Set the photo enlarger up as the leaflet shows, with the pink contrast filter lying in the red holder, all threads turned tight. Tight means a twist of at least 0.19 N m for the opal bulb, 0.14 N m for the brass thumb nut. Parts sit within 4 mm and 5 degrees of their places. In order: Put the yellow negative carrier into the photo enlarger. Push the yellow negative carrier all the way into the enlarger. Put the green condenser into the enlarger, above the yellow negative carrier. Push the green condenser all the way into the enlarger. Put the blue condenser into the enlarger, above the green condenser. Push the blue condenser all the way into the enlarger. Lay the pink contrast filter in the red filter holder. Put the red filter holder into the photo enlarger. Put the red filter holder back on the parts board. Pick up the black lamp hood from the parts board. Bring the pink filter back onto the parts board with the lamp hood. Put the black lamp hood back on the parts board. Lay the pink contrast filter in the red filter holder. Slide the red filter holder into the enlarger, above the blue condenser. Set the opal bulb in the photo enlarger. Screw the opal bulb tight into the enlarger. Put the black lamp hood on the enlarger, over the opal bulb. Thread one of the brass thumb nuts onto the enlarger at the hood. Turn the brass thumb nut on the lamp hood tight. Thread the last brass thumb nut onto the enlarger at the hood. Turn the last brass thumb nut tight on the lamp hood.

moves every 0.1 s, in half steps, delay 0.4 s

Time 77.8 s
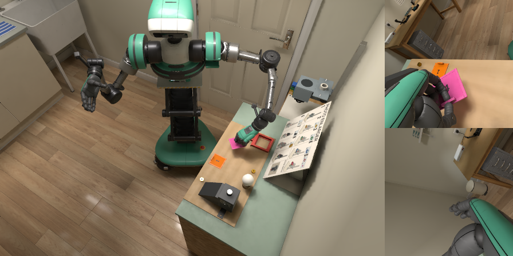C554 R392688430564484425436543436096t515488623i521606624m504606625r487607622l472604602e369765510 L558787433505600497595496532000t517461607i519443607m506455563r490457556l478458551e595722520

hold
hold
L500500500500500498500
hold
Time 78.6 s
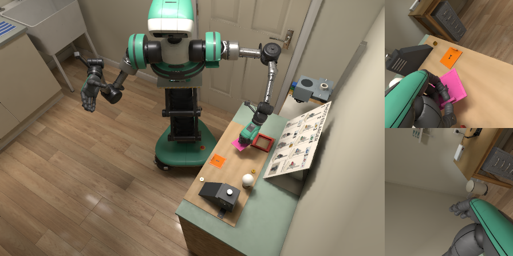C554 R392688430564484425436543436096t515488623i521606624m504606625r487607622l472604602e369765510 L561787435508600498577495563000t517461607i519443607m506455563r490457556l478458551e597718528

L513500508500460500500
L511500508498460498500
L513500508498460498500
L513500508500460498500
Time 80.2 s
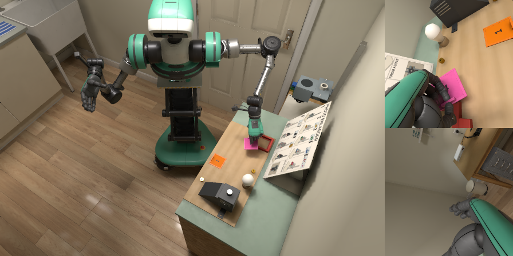C554 R392688430564484425436543436096t515488623i521606624m504606625r487607622l472604602e369765510 L570788440509599507496494600000t517461607i519443607m506455563r490457556l478458551e598713535

L513504508502460498500
L513504506502460498500
L513504506502460498500
L513504506502460498500
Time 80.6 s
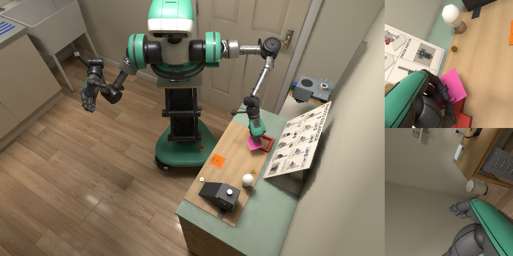C554 R392688430564484425436543436096t515488623i521606624m504606625r487607622l472604602e369765510 L573789441507599509470494595000t517461607i519443607m506455563r490457556l478458551e597714534

L513504506502460500500
L515504506502460500500
L513506506502460500500
L513506508502460498500
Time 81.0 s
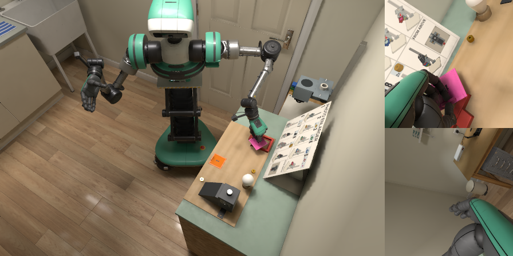C554 R392688430564484425436543436096t515488623i521606624m504606625r487607622l472604602e369765510 L575790442505599512445493583000t517461607i519443607m506455563r490457556l478458551e597716531

L513506506502462498500
L513504506502466500500
L509502505502474500500e498502486
L508502503502482500500e498498488
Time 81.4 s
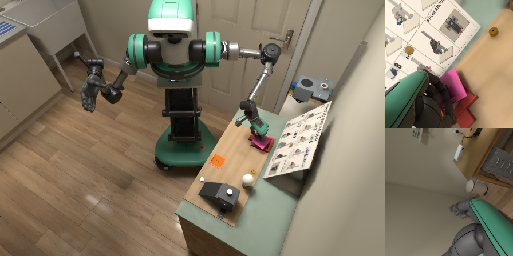C554 R392688430564484425436543436096t515488623i521606624m504606625r487607622l472604602e369765510 L578791444501599514421492561000t517461607i519443607m506455563r490457556l478458551e597720526

hold
hold
L500500502500500498500
hold
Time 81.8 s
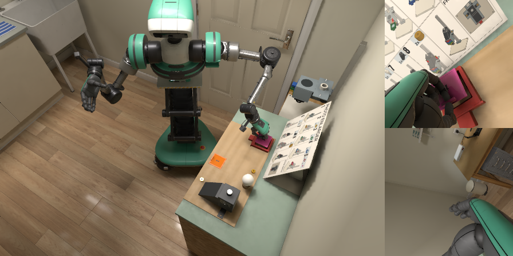C554 R392688430564484425436543436096t515488623i521606624m504606625r487607622l472604602e369765510 L581792445498599515410491542000t517461607i519443607m506455563r490457556l478458551e596720523

L500498500500500500500
L500498500
hold
hold
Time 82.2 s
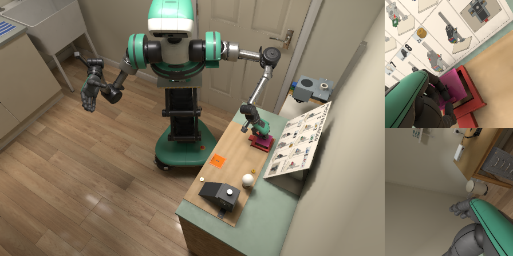C554 R392688430564484425436543436096t515488623i521606624m504606625r487607622l472604602e369765510 L581792445498599515409492540000t517461607i519443607m506455563r490457556l478458551e596721523

L500506502501504504500
L501514504503506508500
L501520504503508510500
L501520504501506508500
L502516502501504506500
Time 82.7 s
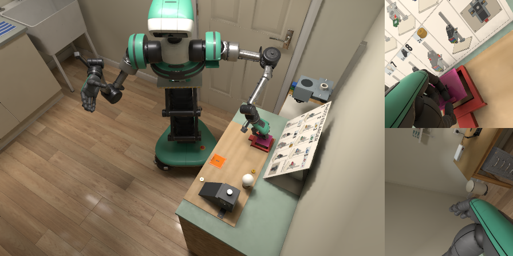C554 R392688430564484425436543436096t515488623i521606624m504606625r487607622l472604602e369765510 L581792445497599515409491540000t517461607i519443607m506455563r490457556l478458551e596720523

L500512502
L501508496500500500500
L503504492
L503500490
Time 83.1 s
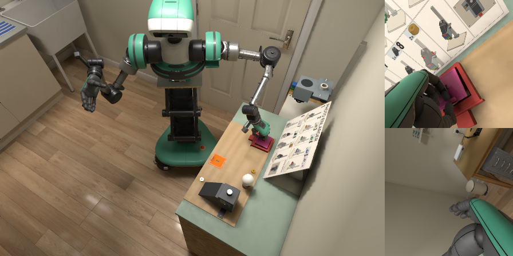C554 R392688430564484425436543436096t515488623i521606624m504606625r487607622l472604602e369765510 L581796446492598517411485544000t517461607i519443607m506455563r490457556l478458551e596720524

L501498492
L501500496498500502500
L502502500496500501500
L502504502491498505500
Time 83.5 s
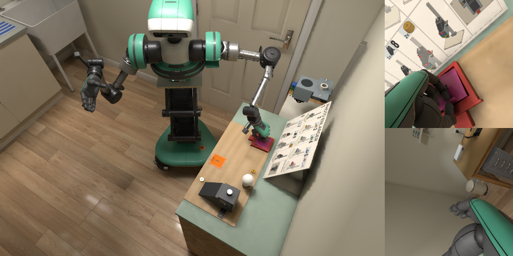C554 R392688430564484425436543436096t515488623i521606624m504606625r487607622l472604602e369765510 L581797445491598518412484544000t518461607i519443607m506455563r490457556l478458551e596721523

L502506502487498506500
L502508502485496508500
L500508502487498508500
L500506502491498505500
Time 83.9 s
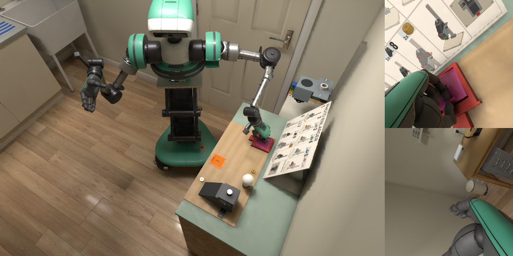C554 R392688430564484425436543436096t515488623i521606624m504606625r487607622l472604602e369765510 L582798444491598516412484545000t518461607i519443607m506455563r490457556l478458551e596720524

hold
hold
hold
hold
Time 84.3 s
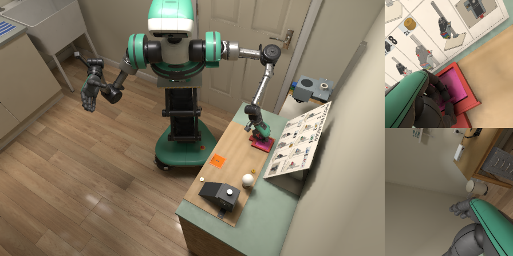C554 R392688430564484425436543436096t515488623i521606624m504606625r487607622l472604602e369765510 L582799444485599506412484544000t518461607i519443607m506455563r490457556l478458551e597719528

Lt500497498i501503499
Lt500499499i500501499
Lt500501500i500499500
L500498500t500502500
L500496500t500503500i500498500
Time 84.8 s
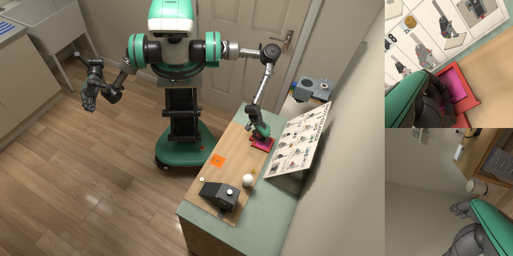C554 R392688430564484425436543436096t515488623i521606624m504606625r487607622l472604602e369765510 L582800444485599505412484544000t518461607i519443607m506455563r490457556l478458551e597719528

L500492500t500503500i499497500
L500482500t500505500i499496500m500501503r500501502l500501502
L500472500i499498501m500500506r500503504l500501503
L500462500i500499501m500500506r500502506l501502506
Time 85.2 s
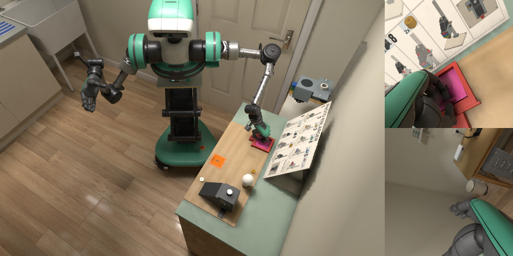C554 R392688430564484425436543436096t515488623i521606624m504606625r487607622l472604602e369765510 L582799444485599505412484544000t517462607i519443607m506455563r490457556l478458551e597719528

L500458502m500500506r500501504l501501504
L500462500m500500502
L500472500m500500502r500500502l500500502
Lm500500502r500500502
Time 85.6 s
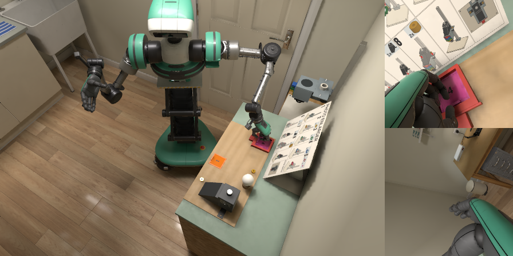C554 R392688430564484425436543436096t515488623i521606624m504606625r487607622l472604602e369765510 L581794444485599505412484544005t517467607i518439608m506455568r490460560l478459554e597717529

L500494500r500500502
Lm500500502r500500502l500500502
Lm500500502r500500502
Li500499500
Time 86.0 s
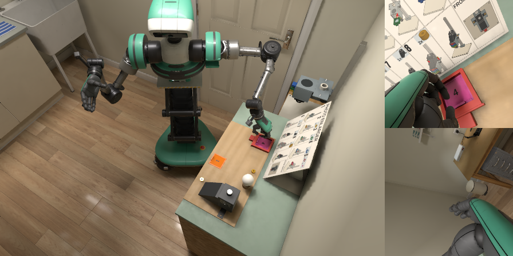C554 R392688430564484425436543436096t515488623i521606624m504606625r487607622l472604602e369765510 L581788444485599505412484544006t517468607i518439608m506456571r490460563l478460557e597716531

Lt500503504i498495506
Lt500515513i497482515
Lt501528518i497466517
Lt500537513i498466510l501501500
Li500474501
Lt497517499
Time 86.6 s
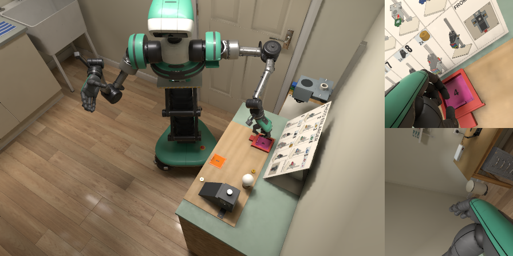C554 R392688430564484425436543436096t515488623i521606624m504606625r487607622l472604602e369765510 L581788444485599505412484544009t517469609i517436611m506456574r490459565l478460559e597716531

Lt498508498
hold
Lt499502499
L500500500500506500500
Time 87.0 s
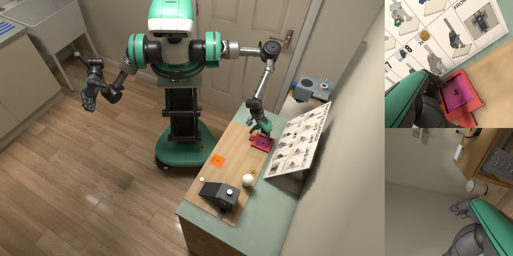C554 R392688430564484425436543436096t515488623i521606624m504606625r487607622l472604602e369765510 L581788444485599505412484544065t517507625i515397625m506456574r490460566l479461559e597716531

L500500500502512498500
L500500498505520495500
L500498498507528493500
L498498498507534491500
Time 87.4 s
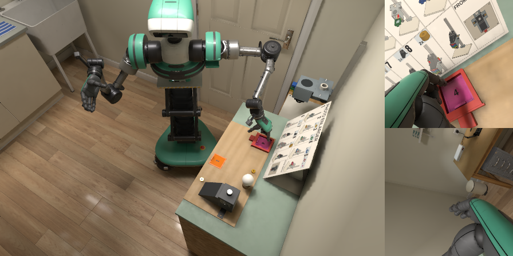C554 R392688430564484425436543436096t515488623i521606624m504606625r487607622l472604602e369765510 L581788444485599506412484545071t515512623i515397624m506456574r490460566l479461559e597716531

L498500498508536489500
L498500498506538489500
L498500498506538489500
L498498500504538488500
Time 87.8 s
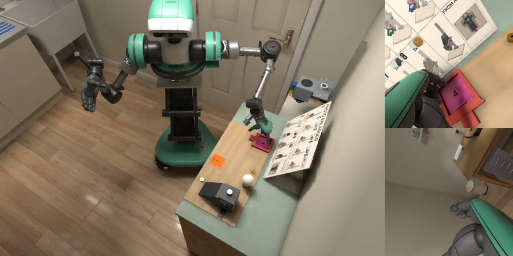C554 R392688430564484425436543436096t515488623i521606624m504606625r487607622l472604602e369765510 L582788444490599511419485557071t515512623i515396624m506456574r490460566l479461559e597716531

L498498500504538488500
L498498500504536488500
L498500500504536488500
L498500500502538488500
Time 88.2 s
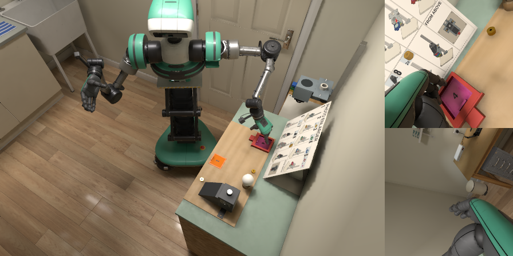C554 R392688430564484425436543436096t515488623i521606624m504606625r487607622l472604602e369765510 L582788444502599517436488576071t515512623i515396624m506456574r490460566l479461559e597716531

L498500500500538488500
L498500500500536488500
L500500502500536488500
L498500502498538488500
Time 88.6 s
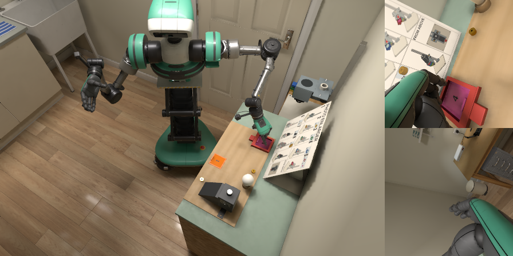C554 R392688430564484425436543436096t515488623i521606624m504606625r487607622l472604602e369765510 L582788444517597517461491592071t515512623i515396624m506456574r490460566l479461559e597714534

L498500502498538488500
L500500502498536488500e501494522
L500500502496536487500
L500498502493538489500
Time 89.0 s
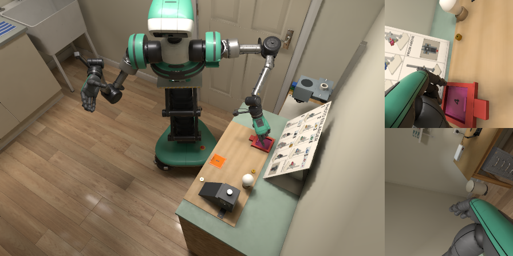C554 R392688430564484425436543436096t515488623i521606624m504606625r487607622l472604602e369765510 L582788443527595512482493598071t515512623i515396624m506456574r490460566l479461559e598713536

L499500504493538489500
L499500504493536489500
L499500504493536489500
L500500502493536491500
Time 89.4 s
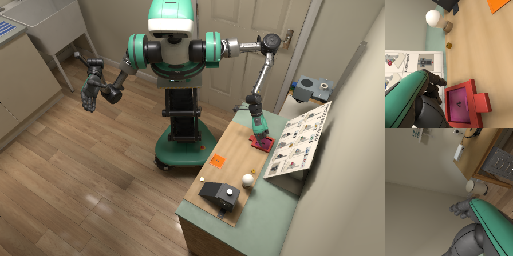C554 R392688430564484425436543436096t515488623i521606624m504606625r487607622l472604602e369765510 L582788443539592499512496599071t515512623i515396624m506456574r490460566l479461559e597711541

L502500502493532493500
L502500502495524495500
L502498500497516495500
L500498500498508498500
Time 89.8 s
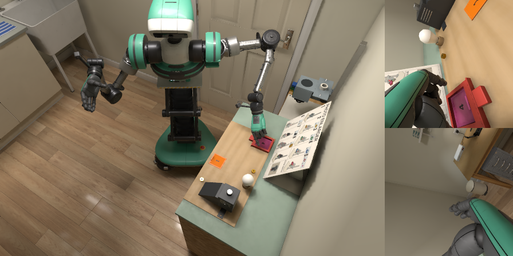C554 R392688430564484425436543436096t515488623i521606624m504606625r487607622l472604602e369765510 L582788443544589484537499593071t515512623i515396624m506456574r490460566l479461559e597708545

hold
hold
L500500500500500500500
hold
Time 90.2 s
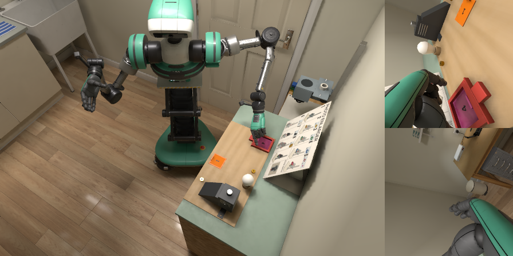C554 R392688430564484425436543436096t515488623i521606624m504606625r487607622l472604602e369765510 L583788443544587476549500587071t515512623i515396624m506456574r490460566l479461559e596706547

hold
Le501516508
Le501528510
Le500532512
Le500526512
Le500526514
L500500500e500530516
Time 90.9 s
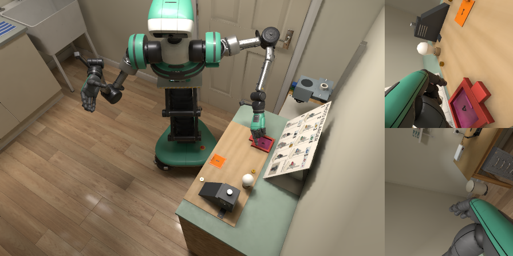C554 R392688430564484425436543436096t515488623i521606624m504606625r487607622l472604602e369765510 L583788443544587476549500587071t515512623i515396624m506456574r490460566l479461559e597709548

Le498536512
Le498532512
Re500500498 Le496532514
Le494534513
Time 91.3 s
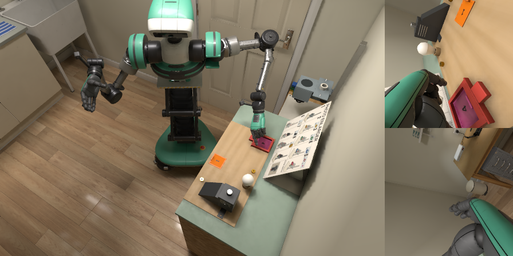C554 R392688430564484425436543436096t515488623i521606624m504606625r487607622l472604602e369765510 L583788443544586476549500587071t515512623i515396624m506456574r490460566l479461559e596713550

Le492540511
Le492542515
Le490544513
L500500500e486552510
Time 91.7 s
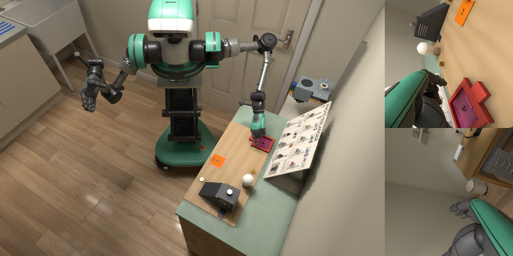C554 R392688430564484425436543436096t515488623i521606624m504606625r487607622l472604602e369765510 L583788443544587476549500587071t515512623i515396624m506456574r490460566l479461559e596721553

Le482560510
Le478564511
Le476564513
Le471568508
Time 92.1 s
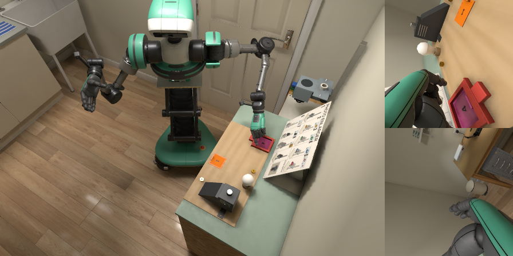C554 R392688430564484425436543436096t515488623i521606624m504606625r487607622l472604602e369765510 L583788443544587476549500587071t515512623i515396624m506456574r490460566l479461559e594728555

Le463576505
L498498498e458578500
Le458570496
hold
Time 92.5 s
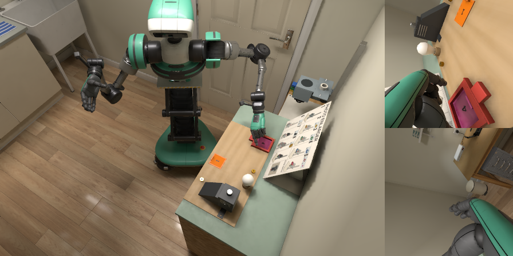C554 R392688430564484425436543436096t515488623i521606624m504606625r487607622l472604602e369765510 L583788443544587476549499587071t515512623i515396624m506456574r490460566l479461559e590740557

Le488518500
hold
hold
hold
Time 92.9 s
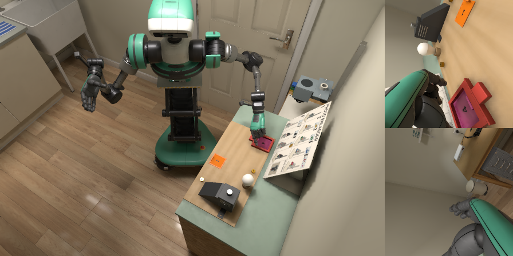C554 R392688430564484425436543436096t515488623i521606624m504606625r487607622l472604602e369765510 L582788443544587476549499587071t515512623i515396624m506456574r490460566l479461559e581757557

hold
hold
hold
hold
hold
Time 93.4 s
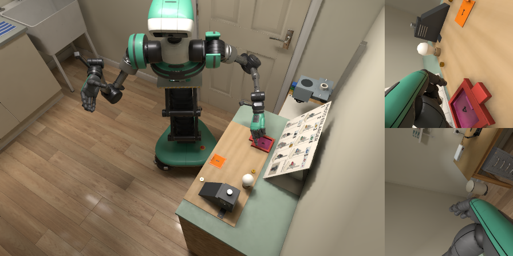C554 R392688430564484425436543436096t515488623i521606624m504606625r487607622l472604602e369765510 L583788443544587476549499587071t515512623i515396624m506456574r490460566l479461559e581758557

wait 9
L500502500
L502508500498500500500e509486505
L506516501e519470509
L508528501e533446507
L508538501500500498500e540430502
L506544501e539428494
L504540501e534432487
L502530500e524452487
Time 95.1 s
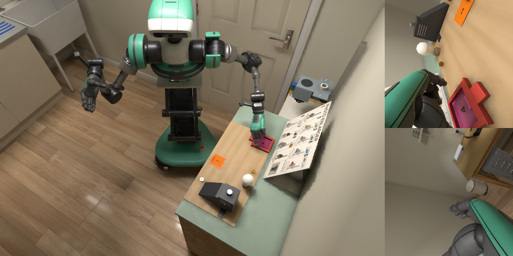C554 R392688430564484425436543436096t515488623i521606624m504606625r487607622l472604602e369765510 L583790443544586475549500587071t515512623i515396624m506456574r490460566l479461559e584752558

L500518502e514470490
L500510502
Li501500500
Li502500500
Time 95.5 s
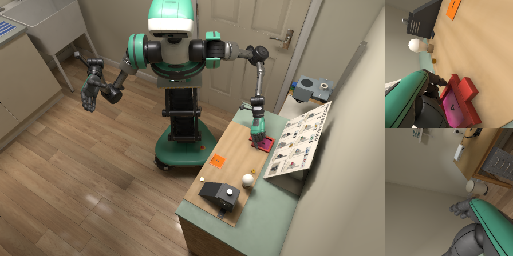C554 R392688430564484425436543436096t515488623i521606624m504606625r487607622l472604602e369765510 L584798443545586475549499587072t515512623i515395624m506456574r490460566l479461559e591739556

hold
Lt500498501
Lt500489502
Li501500500
